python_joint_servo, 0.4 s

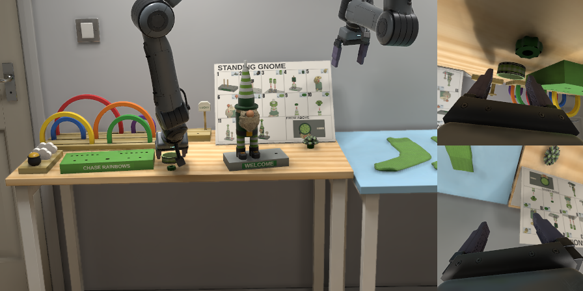R joints -21 -8 4 126 47 -85 -56, 335 -301 273, 31 0 -95, -1 100 0, 94. L joints 11 44 -91 61 39 -4 71, 352 353 32, 75 -18 -64, 23 97 0, 71. Torso joints 786. Base. Camera -1465 908 614, 89 -35 -29, -38 -93 -3
right.servo_j([-0.369, -0.145, 0.072, 2.203, 0.823, -1.484, -0.973])
right.gripper.move(0.094)
left.servo_j([0.193, 0.776, -1.594, 1.073, 0.678, -0.065, 1.247])
left.gripper.move(0.071)
torso.move(0.786)
base.move(0.000, 0.000, 0.000)

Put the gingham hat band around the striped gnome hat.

right.servo_j([-0.370, -0.143, 0.070, 2.204, 0.824, -1.485, -0.971])
left.servo_j([0.211, 0.731, -1.619, 0.992, 0.679, -0.049, 1.284])
